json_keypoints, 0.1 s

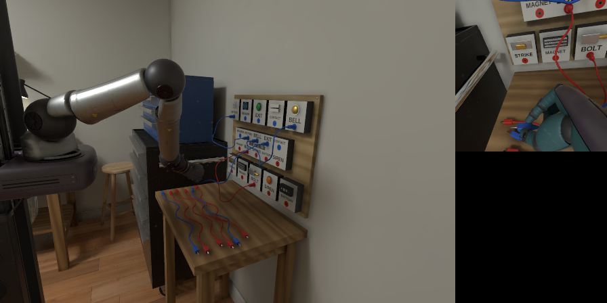R 532 173 96, 11 70 -71, 98 -18 -3, 1, tips 16 35 124, 16 57 126, 7 44 64, -9 41 57, -21 41 52. Base. Camera 200 -785 456, 46 86 -23, 89 -46 4
{"arm": {"points": [519.1, 89.2, 180.6, 521.8, 174.9, 96.0, 542.3, 171.1, 95.4], "thumb": [16.2, 34.8, 124.4], "index": [15.9, 57.3, 125.5], "middle": [6.6, 43.9, 63.8], "ring": [-9.5, 40.7, 56.9], "little": [-21.4, 40.7, 51.8]}, "base": [0.0, 0.0, 0.000]}

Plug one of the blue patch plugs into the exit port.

{"arm": {"points": [500.0, 75.9, 219.4, 519.9, 158.5, 134.0, 538.3, 150.6, 133.1], "thumb": [16.3, 46.1, 120.7], "index": [17.5, 47.0, 121.9], "middle": [6.6, 44.3, 63.1], "ring": [-10.5, 41.6, 56.6], "little": [-21.4, 41.7, 50.9]}, "base": [0.1, 0.1, 0.000]}
